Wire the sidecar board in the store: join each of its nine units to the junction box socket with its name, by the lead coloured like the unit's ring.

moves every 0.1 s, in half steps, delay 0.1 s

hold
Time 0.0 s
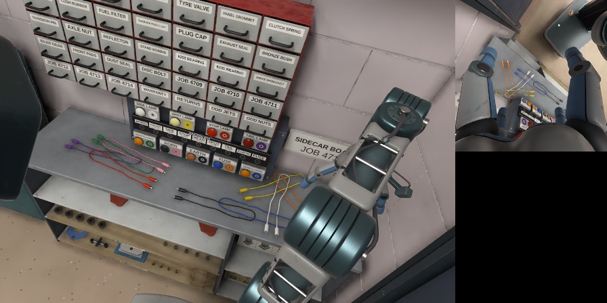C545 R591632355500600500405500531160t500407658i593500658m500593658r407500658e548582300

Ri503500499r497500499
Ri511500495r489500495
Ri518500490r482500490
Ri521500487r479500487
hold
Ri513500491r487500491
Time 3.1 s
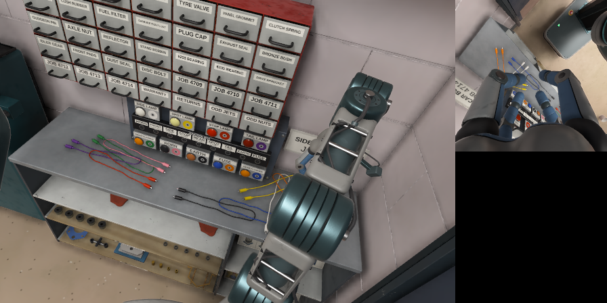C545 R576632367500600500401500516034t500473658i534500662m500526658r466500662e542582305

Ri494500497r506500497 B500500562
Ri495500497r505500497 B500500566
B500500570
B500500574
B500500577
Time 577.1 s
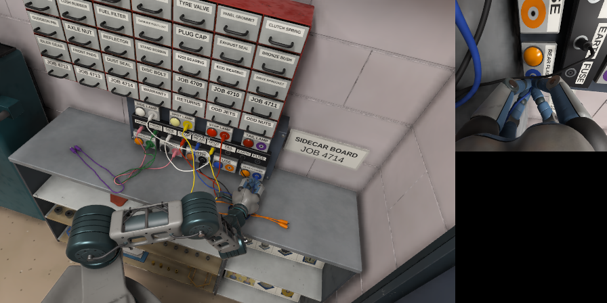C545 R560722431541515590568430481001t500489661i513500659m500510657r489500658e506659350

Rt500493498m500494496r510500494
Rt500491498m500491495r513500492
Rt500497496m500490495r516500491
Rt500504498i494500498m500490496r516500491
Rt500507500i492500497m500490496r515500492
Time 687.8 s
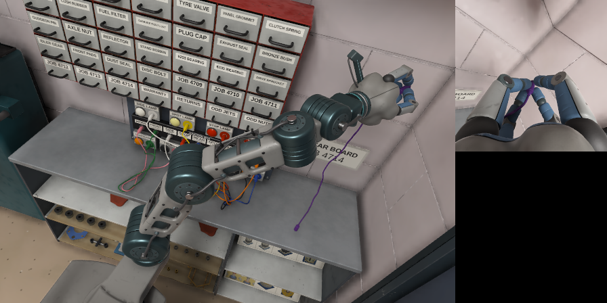C545 R613575391584501555555500416006t500488656i520500658m500513657r479500657e499611342

R536502536
R536502536
R536500538
R536500538
R536502538
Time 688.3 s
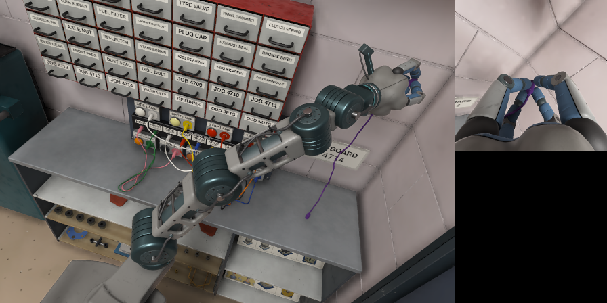C545 R623575401584501555555500416006t500488656i520500658m500513657r479500657e512615346

R536502536
R531504536
R527508533
R512518524
R499528513e473504515
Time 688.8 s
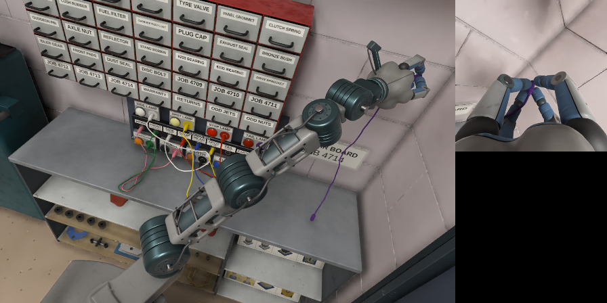C545 R631577411584501555555500416006t500488656i520500658m500513657r479500657e526622350

R489524505e464500513
R490518502
R498512499500502500500
hold
hold
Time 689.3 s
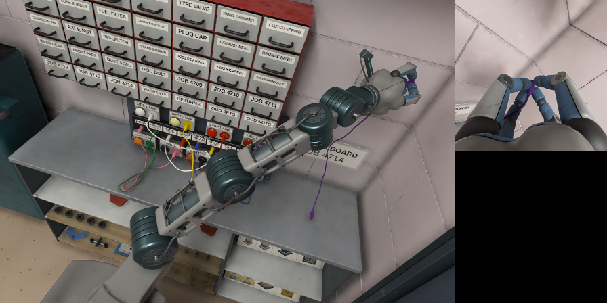C545 R629583412584500554554500416006t500488656i520500658m500513657r479500657e520622353

hold
hold
hold
hold
hold
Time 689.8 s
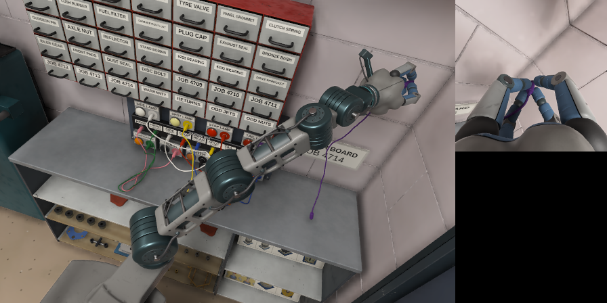C545 R629582412584500554554500416006t500488656i520500658m500513657r479500657e520622353

hold
hold
hold
hold
hold
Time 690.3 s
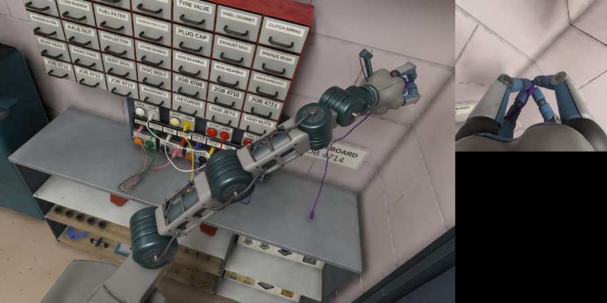C545 R629582412584500554554500416006t500488656i520500658m500513657r479500657e520622353

hold
hold
hold
hold
hold
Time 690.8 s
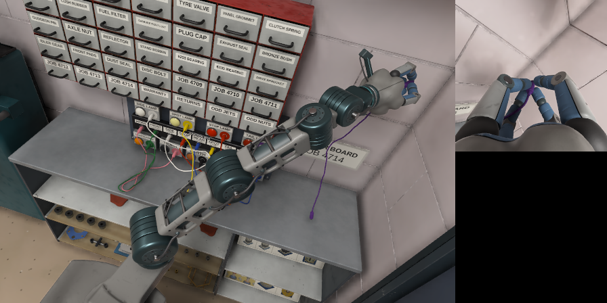C545 R629582412584500554554500416006t500488656i520500658m500513657r479500657e520622353

R484502496500498498500
R463506493498498499500
R433508488495496497500
R414512484495494497500
R403516481495494497500
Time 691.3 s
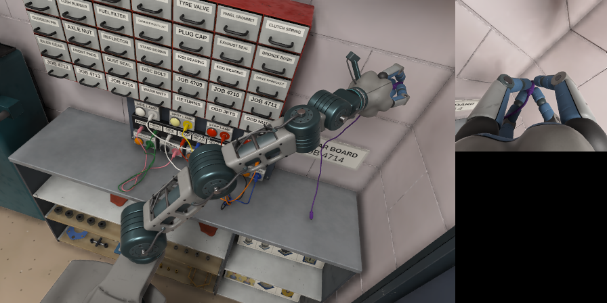C545 R620584410583499556556497417006t500488656i520500658m500513657r479500657e510619353

R396520480493494496500
R395524485491494496500
R394524487491494496500
R393528493491494496500
R393532500491492496500
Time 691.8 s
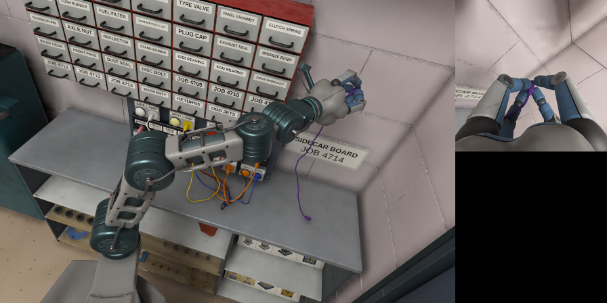C545 R591590405579499561561489421006t500488656i520500658m500513657r479500657e478610348

R392538506490490494500
R393542510488490493500
R392548512488490493500
R395552516488488493500
R401558516486488493500
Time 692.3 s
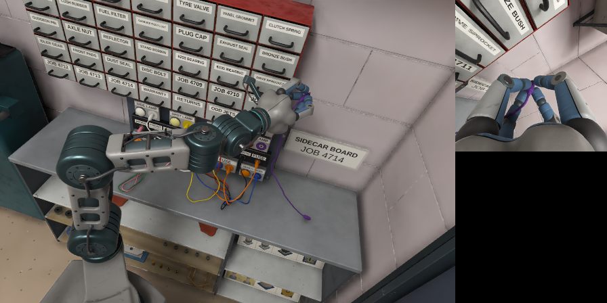C545 R559602408572499569567477430006t500488656i520500658m500513657r479500657e446606342

R405564517484486492500
R410570518483486490500
R416576519483484490500
R424586519483484490500e474502478
R436594516483482488500e493502479
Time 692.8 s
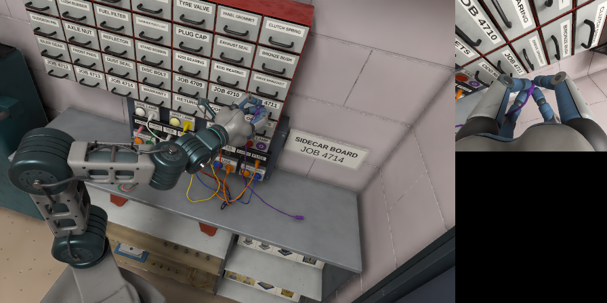C545 R537619412564503577572462442006t500488656i520500658m500513657r479500657e433606337

R451600512483482488500
R471604509483484490500
R485608506484486492500
R493608504485486491500e578510514
R499610502485486491500e593516518
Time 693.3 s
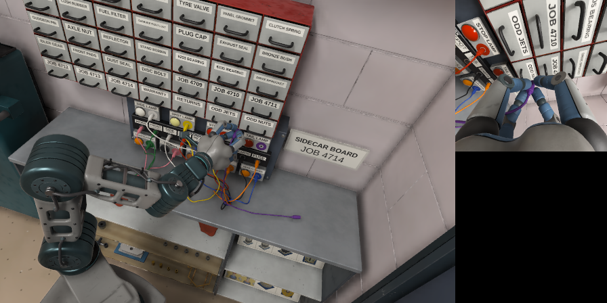C545 R526647414553509585574447459006t500488656i520500658m500513657r479500657e439607335

R503608503485486489500
R499608502487484489500
R499608502487484489500
R500610502485486491500
R499606504485486491500
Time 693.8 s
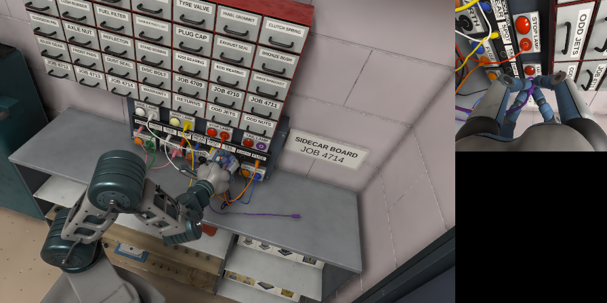C545 R526679415542515590573435478006t500488656i520500658m500513657r479500657e469618337

R500594508487488491500
R504580516490490492500
R505558530493494496500
R510536539495496497500
R513520546
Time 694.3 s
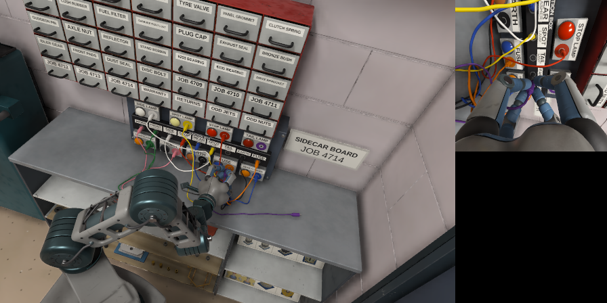C545 R527698420535520591570430488006t500488656i520500658m500513657r479500657e481629339

R514512550498500500500
R513508552
R512506549
R506504542
R496502534e489504521
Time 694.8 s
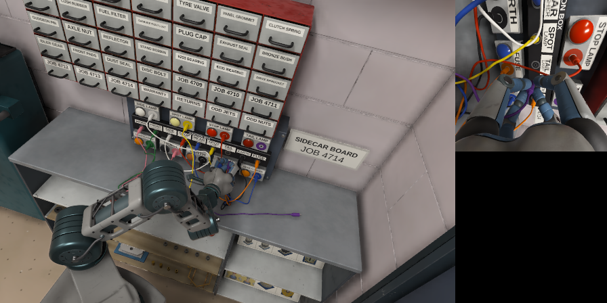C545 R530701434535521591570429490006t500488656i520500658m500513657r479500657e484632351

R490500527e485502516
R485500522
R486502520
R487500515
R492498510
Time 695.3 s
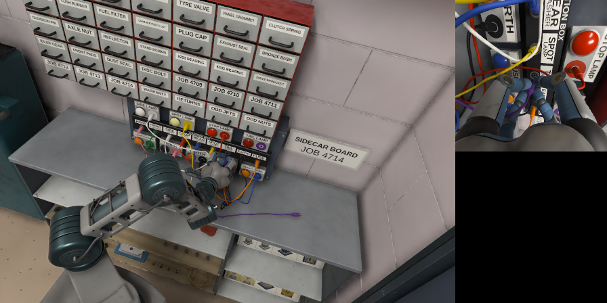C545 R527701440535521591570429489006t500488656i520500658m500513657r479500657e482632354

R497500503
hold
hold
R501500506504502499500
R501502512506504499500
R500502516506504499500
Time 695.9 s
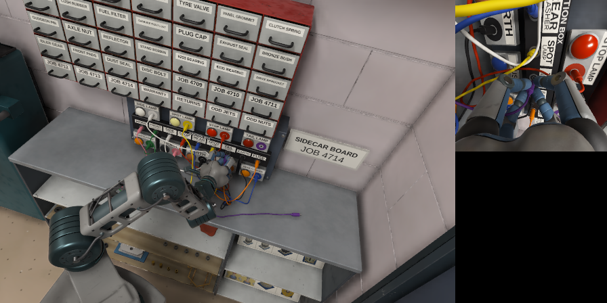C545 R527701441536520591570429488006t500488656i520500658m500513657r479500657e481633355

R502498516
R504500516
R505500513
hold
hold
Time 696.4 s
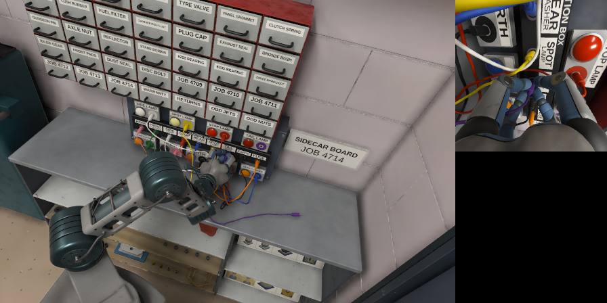C545 R527701444538517591569429485006t500488656i520500658m500513657r479500657e482634358

Ri498500500
Ri483500491r515500494
Rr516500492
Ri483500491r516500492
Ri484500490m500472481r517500490
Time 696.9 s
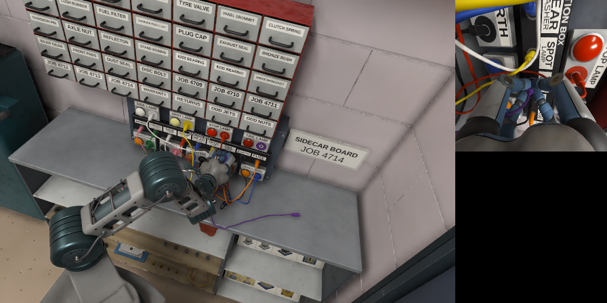C545 R527701445538517591569429485006t500488656i512500654m500513657r483500656e482634358

Ri483500490
Ri484500490
Rm500470480
hold
hold
R501500514
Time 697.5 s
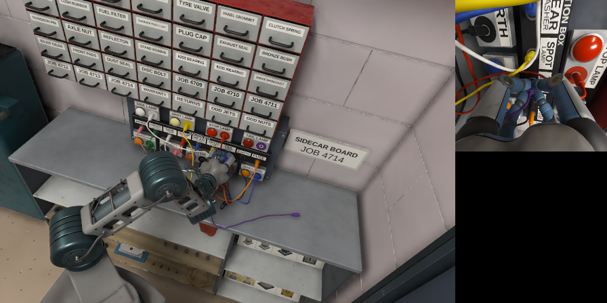C545 R527701445538517591569429485006t500489656i511500654m500514657r484500656e482634358

R500502518
R499502523
R500504525
hold
hold
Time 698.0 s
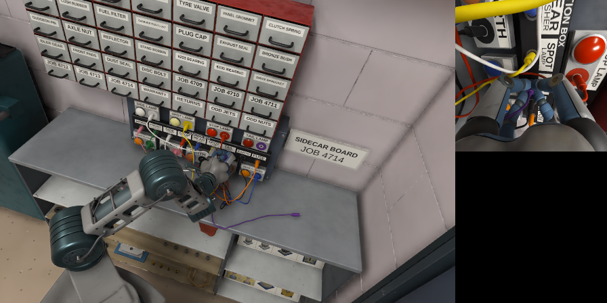C545 R527701446538517591569429485006t500489656i511500654m500514657r484500656e482634360

R501500512
R503500505
R502500501
R501500496
hold
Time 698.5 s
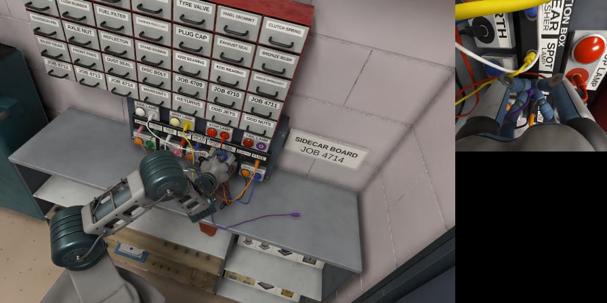C545 R527701446538517591569429485006t500489656i511500654m500514657r484500656e482634359

hold
Rt500511492i504500498m500490493r496500499
Rt500489498i508500500m500508500r492500499
Ri508500499r492500499
Rt500489497i508500499m500508499r491500500
Rt500488501i508500501m500509500r498500501
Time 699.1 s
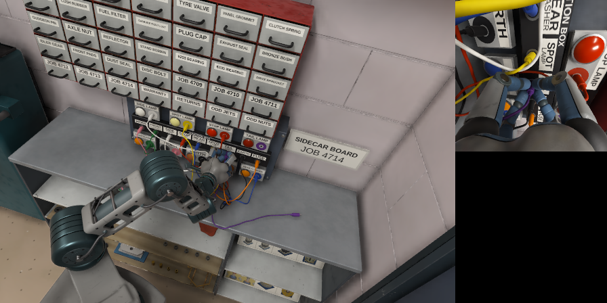C545 R527701445537517591569429485021t500480653i518500653m500520657r477500655e482634359

Rt500494503i505500503m500506500r501500502
Rt500497504i501500503m500503501r503500502
Rt500501503i499500503
Ri499500503r502500501
Ri500500502
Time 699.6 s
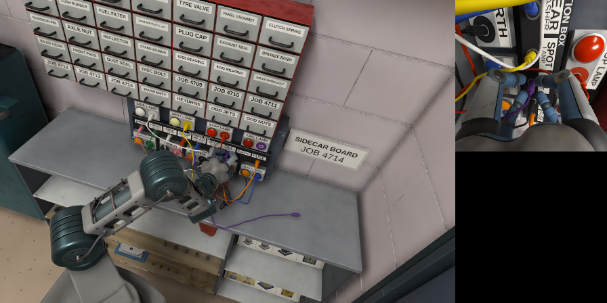C545 R527701445537517591569429485034t500474657i522500656m500526657r477500657e482634359

hold
hold
R494498485
R489496466
R487492446
R484490434500500502500
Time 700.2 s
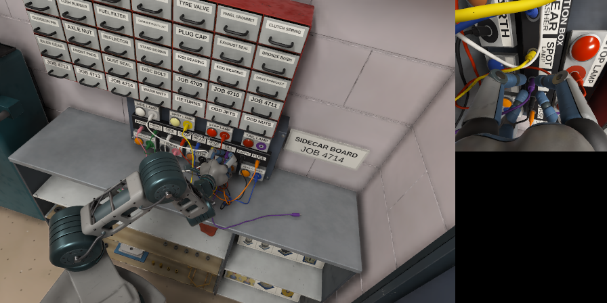C545 R526701440537517591569429485033t500474657i522500657m500526657r478500658e481633354

R484482426499502506500
R487474423497502513500
R496458418494506526500
R510448413491510539500
R529460427488518550500
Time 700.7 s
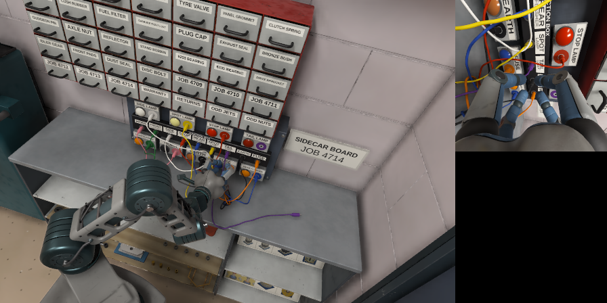C545 R523693420538525589578439484033t500474657i522500657m500526657r478500658e472619340

R554480443485528557500
R570496460484534560500
R578500466482536560500
R579502470481538558500
R579504470483540558500
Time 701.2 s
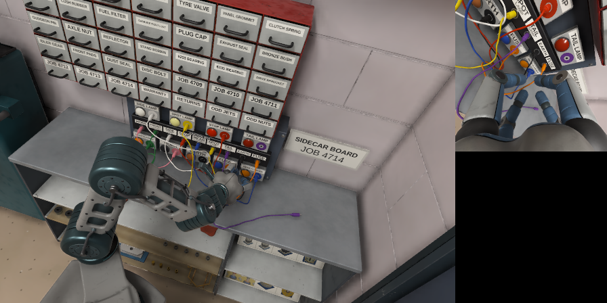C545 R537691407538554575592477469033t500474657i522500657m500526657r478500658e464610342

R580504472483540558500
R582510474483540558500
R583518476480542554500
R584528479479546548500
R583540488477552541500
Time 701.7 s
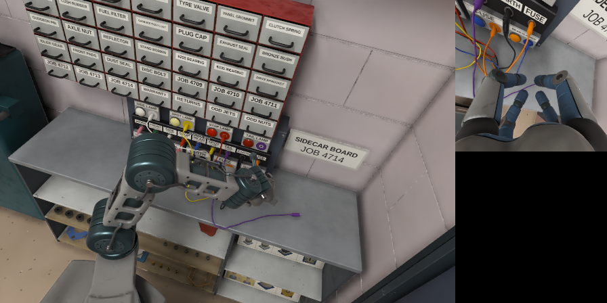C545 R559694399525583550576515437033t500474657i522500657m500526657r478500658e481612348

R585552493473556533500
R583556496472554529500
R580556497472552528500
R571550497475548525500
R562542499478542520500
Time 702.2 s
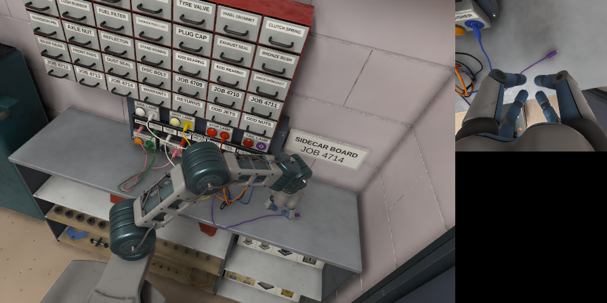C545 R581707396512598518531514406033t500474657i522500657m500526657r478500658e509624359

R549534498483532514500
R537526499488524511500
R525518500492516508500
R516512500495510505500
R508506500
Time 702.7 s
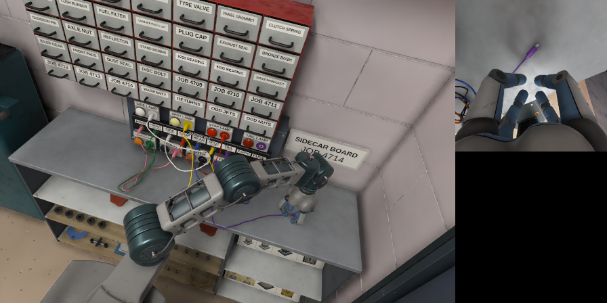C545 R593716395500600502502502400033t500474657i522500657m500526657r478500658e528639365

R504500499498502500500
hold
hold
B501500500
B509500500
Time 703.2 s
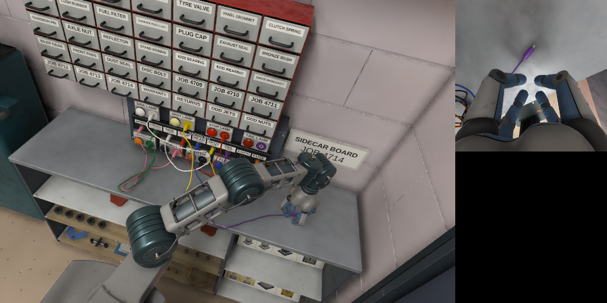C545 R594716395499600500499500400033t500474657i522500657m500526657r478500658e530641365

B522500500
B530500500
B527500500
B514500500
hold
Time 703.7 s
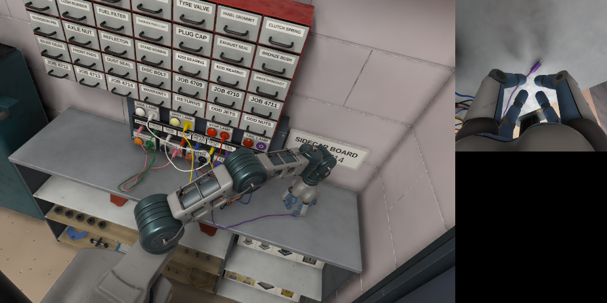C545 R597717406499600500499500400033t500474657i522500657m500526657r478500658e533640376

hold
hold
R499502502
hold
hold
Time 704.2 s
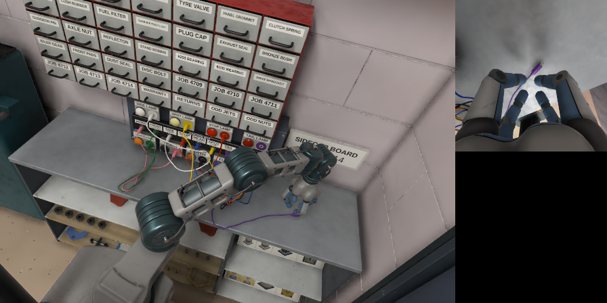C545 R597717406499600500499500400033t500474657i522500657m500526657r478500658e533640376

R506512501500498500500t500504500i530500507m500496500r471500507
R511522501500496500500i602500481r398500481
R515530501500496500500t500504500m500496500
R515530502500496498500t500499500m500499500
R513530503500496498500t500506497i525500484m500490495r475500484
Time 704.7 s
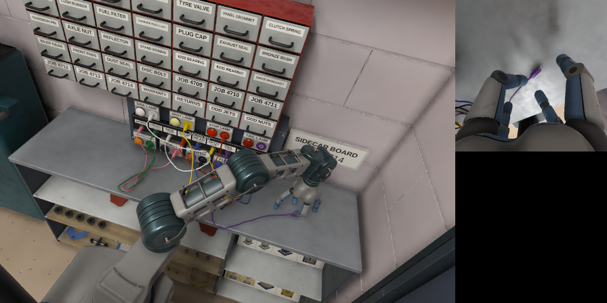C545 R599720406499600500501500400026t500478657i597500656m500523657r403500657e535643376

R511528501500496500500t500502500i509500493m500498500r491500493
R508526500500496500500t500508497i501500500m500489495r498500498
R504524501t500513493i496500503m500480489r502500502
R500522500501498498500t500498501i501500499m500503502r499500499
R500520498t500501500i499500500m500497499r502500501
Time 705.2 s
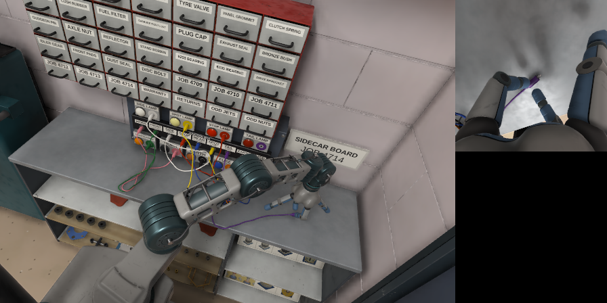C545 R602729407500600500505500400000t500489652i621500641m500508650r378500640e538648377

R500518500500498500500t500490505i504500497m500513507r498500498
R500516502t500501500i499500501m500499500r501500501
R500510500t500496503i502500498m500509505r497500498
Rm500506503
Rt500496503m500505503
